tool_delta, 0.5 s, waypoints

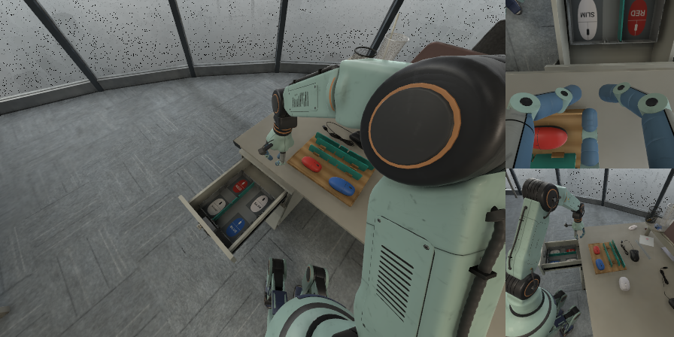R 92 535 398, -2 100 -2, -24 2 97, 23, tips 0 -19 146, 17 10 146, -17 10 147. Base. Head 9 57. Camera 845, 0 84 55, 100 0 0

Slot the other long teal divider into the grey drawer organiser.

R307513496499500565499i500500500m499500500
